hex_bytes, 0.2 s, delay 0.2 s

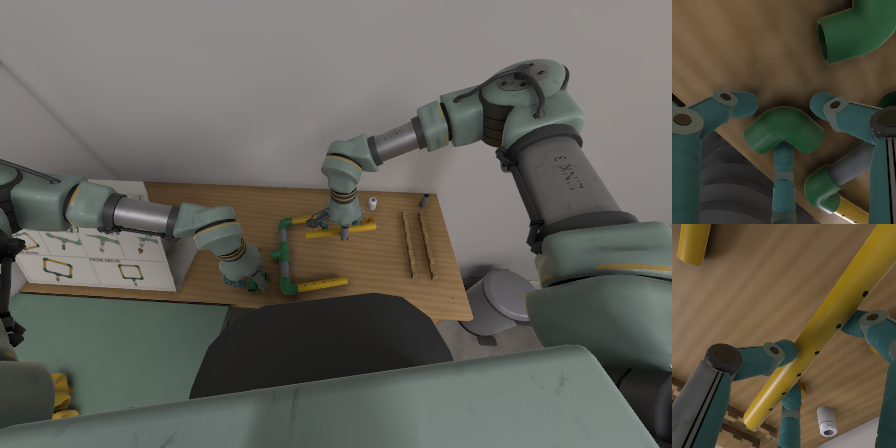R 18 521 358, 1 100 -3, -13 3 99, 56, tips 0 3 140, 42 31 147, -42 33 146. L -226 581 252, 0 100 0, 12 -1 99, 47, tips 0 32 147, 27 -16 147, -27 -16 146. Base. Head -7 53. Camera 602, 0 80 60, 100 0 0

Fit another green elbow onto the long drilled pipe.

800800800800800800B52800800800800800800800800800800800800800800800BBB8007C48057BC8287FF83781C7FF800800800800800
